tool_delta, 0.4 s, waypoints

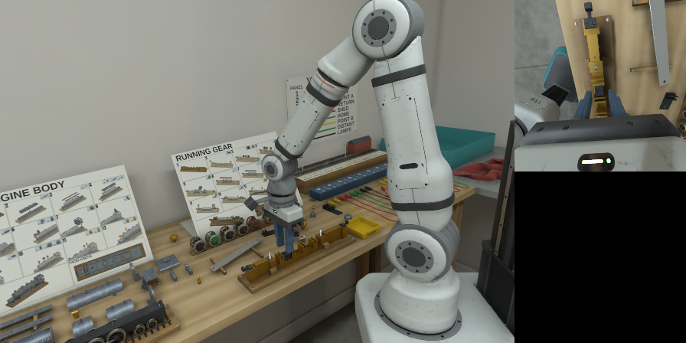R 33 476 765, 0 100 0, -53 0 85, 31. Base. Camera 1403, -3 33 94, 100 9 0

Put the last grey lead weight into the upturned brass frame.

R402593513500500555500 B500500500
